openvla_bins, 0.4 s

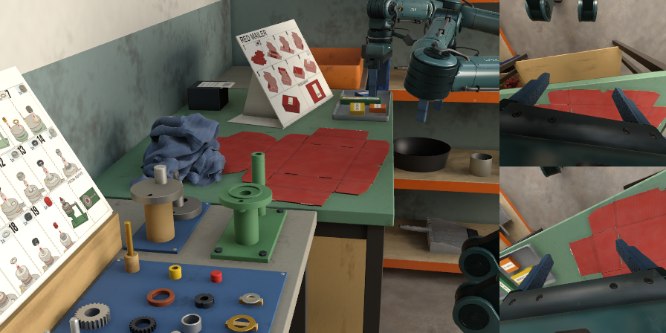R 345 -214 1653, 3 94 34, -40 32 -86, 110. L 433 -134 1474, -6 92 39, -55 30 -78, 110. Base. Camera 523, -3 -94 -34

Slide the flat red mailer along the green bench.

128 128 128 128 128 128 255 128 128 128 128 128 128 255 156 138 165
